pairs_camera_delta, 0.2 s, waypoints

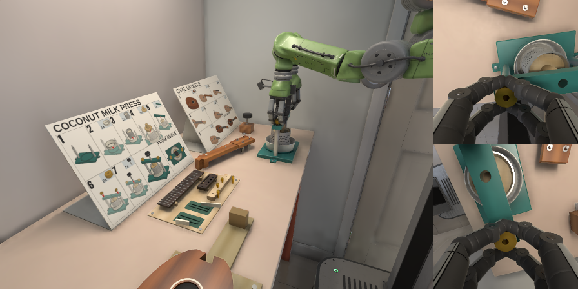R 296 -147 1036, 1 92 40, -76 -25 60, 0, tips 20 -2 145, 18 4 145, -18 3 144, -18 -3 144. L 228 -88 902, 1 92 40, 56 -33 76, 0, tips 19 5 144, 18 -6 146, -18 -4 144, -18 6 145. Base. Camera 440, -1 -92 -40

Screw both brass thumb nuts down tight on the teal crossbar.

R: position x=+0 y=-3 z=-1 rotation rx=+0.8 ry=+22.9 rz=+10.0 thumb thumb_x=-2 thumb_y=+11 thumb_z=-7 index index_x=+0 index_y=-19 index_z=-11 middle middle_x=+0 middle_y=-16 middle_z=-10 ring ring_x=+0 ring_y=+16 ring_z=-9 | L: position x=-1 y=-3 z=-1 rotation rx=+0.2 ry=+22.5 rz=+9.7 thumb thumb_x=+0 thumb_y=-10 thumb_z=-6 index index_x=+0 index_y=+20 index_z=-12 middle middle_x=+0 middle_y=+17 middle_z=-10 ring ring_x=+0 ring_y=-19 ring_z=-11 | base forward=+0 left=+0 turn_left=+0.0
